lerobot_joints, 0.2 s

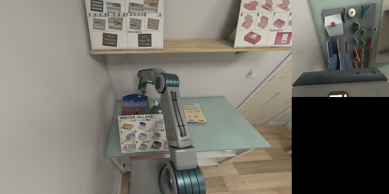R joints -3 54 18 65 -17 63 -67, 699 135 188, 0 -1 -100, -100 3 0, 22. Torso joints 593. Base. Head -3 43. Camera 6 147 810, 73 -4 -68, -5 -100 0
{"j1.pos": -2.7, "j2.pos": 54.2, "j3.pos": 18.0, "j4.pos": 65.0, "j5.pos": -16.7, "j6.pos": 63.3, "j7.pos": -67.1, "grip.pos": 20, "t1.pos": 593.3, "forward.pos": 0.0, "left.pos": 0.0, "turn_left.pos": 0.0, "pan.pos": -2.8, "tilt.pos": 43.0}

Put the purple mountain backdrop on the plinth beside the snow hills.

{"j1.pos": -8.3, "j2.pos": 57.7, "j3.pos": 17.9, "j4.pos": 58.0, "j5.pos": -16.7, "j6.pos": 66.6, "j7.pos": -63.5, "grip.pos": 20, "t1.pos": 593.3, "forward.pos": 0.0, "left.pos": 0.0, "turn_left.pos": 0.0, "pan.pos": -2.7, "tilt.pos": 43.0}
